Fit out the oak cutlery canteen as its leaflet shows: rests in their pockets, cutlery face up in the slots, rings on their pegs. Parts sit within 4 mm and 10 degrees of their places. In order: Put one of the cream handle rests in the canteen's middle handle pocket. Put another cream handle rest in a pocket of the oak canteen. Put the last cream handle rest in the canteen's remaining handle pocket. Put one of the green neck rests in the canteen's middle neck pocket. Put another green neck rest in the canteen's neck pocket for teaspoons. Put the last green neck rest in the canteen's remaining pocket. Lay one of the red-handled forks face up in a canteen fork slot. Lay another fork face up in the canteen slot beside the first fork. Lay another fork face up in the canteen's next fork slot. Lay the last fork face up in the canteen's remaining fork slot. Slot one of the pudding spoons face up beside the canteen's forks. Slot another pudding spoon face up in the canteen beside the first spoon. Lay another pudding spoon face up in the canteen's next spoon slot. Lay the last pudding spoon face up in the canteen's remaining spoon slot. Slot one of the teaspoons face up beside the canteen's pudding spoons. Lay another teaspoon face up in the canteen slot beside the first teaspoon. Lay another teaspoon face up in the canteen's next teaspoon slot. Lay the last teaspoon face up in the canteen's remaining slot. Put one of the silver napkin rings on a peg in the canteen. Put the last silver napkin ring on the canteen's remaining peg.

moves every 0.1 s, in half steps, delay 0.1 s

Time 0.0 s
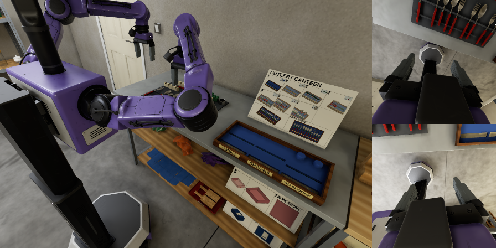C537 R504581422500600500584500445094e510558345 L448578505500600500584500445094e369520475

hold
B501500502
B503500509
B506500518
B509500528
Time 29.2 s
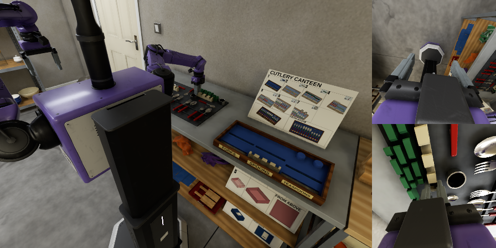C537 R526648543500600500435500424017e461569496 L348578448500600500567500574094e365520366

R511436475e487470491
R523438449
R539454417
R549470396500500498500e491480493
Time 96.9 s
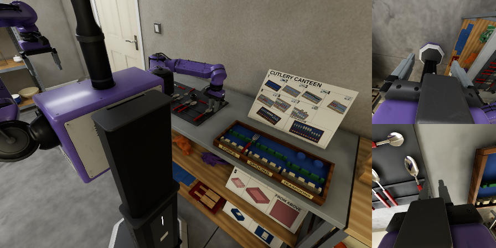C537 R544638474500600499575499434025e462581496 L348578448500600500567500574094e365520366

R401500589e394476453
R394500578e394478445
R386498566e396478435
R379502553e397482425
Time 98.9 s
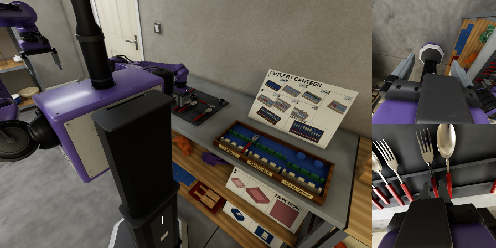C537 R497649501500600500576500435025e421577469 L348578448500600500567500574094e365520366

hold
hold
R498500500
hold
hold
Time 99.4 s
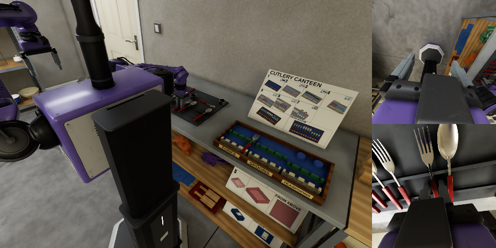C537 R497652501500600500576500435025e421580469 L348578448500600500567500574094e365520366

R500500500500500500475
hold
hold
hold
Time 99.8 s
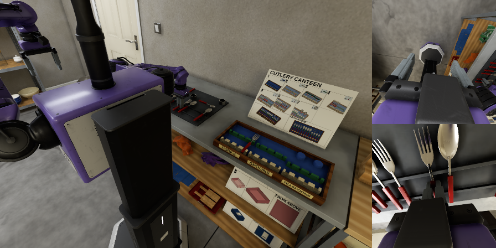C537 R497652501500600500576500435011e421580469 L348578448500600500567500574094e365520366

R500496500
R500488500
R500474500
R500460498
R508442497
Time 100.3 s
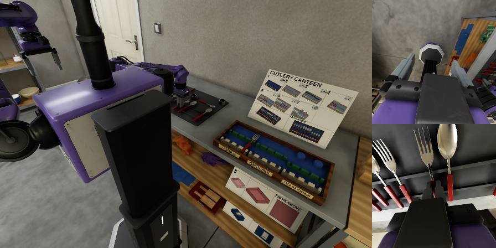C537 R497650501500600500576500435011e421579469 L348578448500600500567500574094e365520366

R521424492e511468511
R550422483e523474530
R585438469e548486557
R614462458e579496582
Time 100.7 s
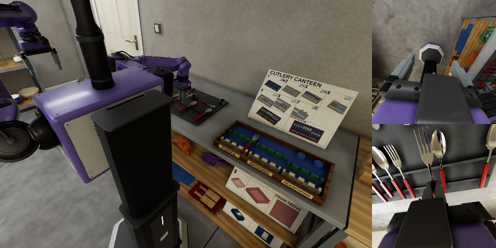C537 R502637499500600500576500435011e422573470 L348578448500600500567500574094e365520366

R632482452e596512592
R633494447e612520589
R630500438500502498500e621524580
R623500426e624520565
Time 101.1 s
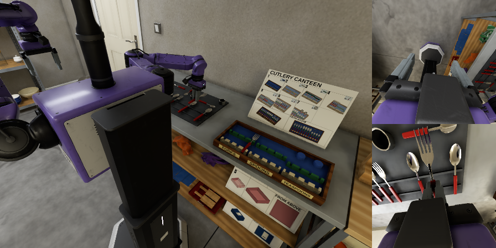C537 R523634491499600500576501435011e437574485 L348578448500600500567500574094e365520366

R613500413e625518555
R604500402e625516543
R595500393e624516533
R588500386e627520523
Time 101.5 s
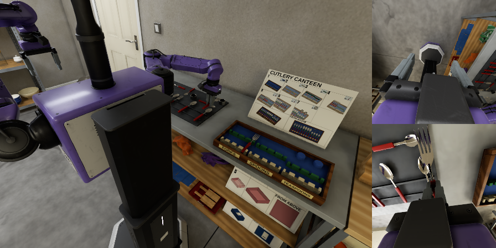C537 R543634476500600500575501434011e459577495 L348578448500600500567500574094e365520366

R582498381e632520512
R575498377e633516502
R569500372e638514489
R563500371e633512480
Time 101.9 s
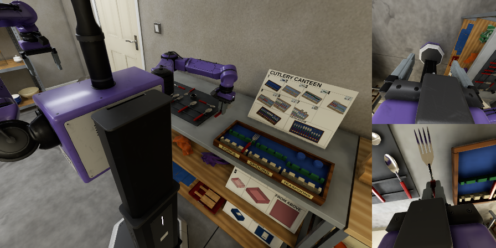C537 R557634455500600500575500434011e482579498 L348578448500600500567500574094e365520366

R560500369
R561504371
R561512371500502498500
R556526381
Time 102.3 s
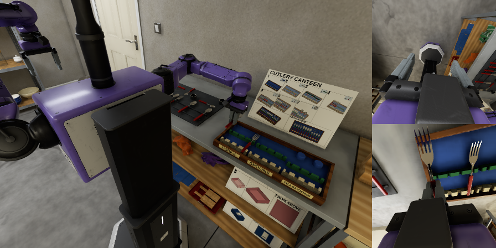C537 R567634433500600501575501434011e505580493 L348578448500600500567500574094e365520366

R547540398
R533548430
R520546460
R508534485
